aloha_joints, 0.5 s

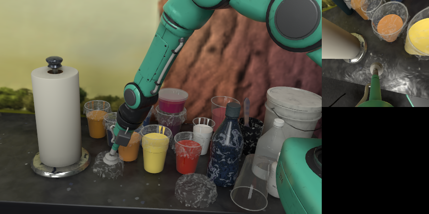R joints 42 49 15 89 3 1 -138, 478 -379 74, 32 -29 -90, -95 -10 -31, 0. Torso joints 857. Camera 363 390 595, -3 -91 -40, -100 0 7
[0.737, 0.856, 0.267, 1.549, 0.048, 0.024, -2.414, 0.00, 0.857]

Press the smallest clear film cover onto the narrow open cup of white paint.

[0.738, 0.730, 0.267, 1.625, 0.024, 0.047, -2.390, 0.00, 0.857]
